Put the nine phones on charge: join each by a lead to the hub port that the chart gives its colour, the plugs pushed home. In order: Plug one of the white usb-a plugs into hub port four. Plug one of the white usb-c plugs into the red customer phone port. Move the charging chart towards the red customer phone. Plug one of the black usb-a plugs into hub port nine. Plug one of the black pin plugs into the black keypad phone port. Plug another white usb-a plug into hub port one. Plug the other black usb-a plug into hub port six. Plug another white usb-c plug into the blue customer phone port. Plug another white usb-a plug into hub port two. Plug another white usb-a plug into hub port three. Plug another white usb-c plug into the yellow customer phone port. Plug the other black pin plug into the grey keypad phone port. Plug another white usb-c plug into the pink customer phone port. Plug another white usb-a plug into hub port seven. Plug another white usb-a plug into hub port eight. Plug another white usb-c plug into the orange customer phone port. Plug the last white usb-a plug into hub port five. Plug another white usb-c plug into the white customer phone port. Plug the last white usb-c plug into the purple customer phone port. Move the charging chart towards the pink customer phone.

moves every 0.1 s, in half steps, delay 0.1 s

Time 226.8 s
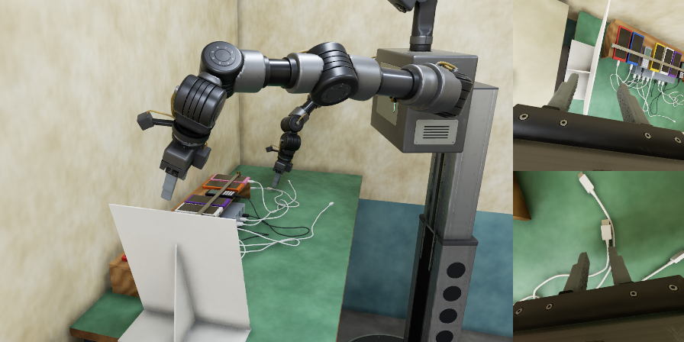C519 R518673706471595509531500595030e577568729 L456578455467587536527472592060e536524472

R464500511
hold
hold
hold
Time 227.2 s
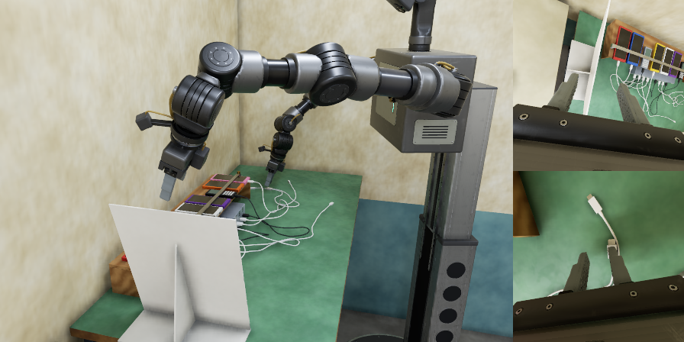C519 R513673707470595509529500596030e575568728 L456578455467587536527472592060e536524472

hold
R478502509500486500496
R454502521500470500500
R438500529500458500500
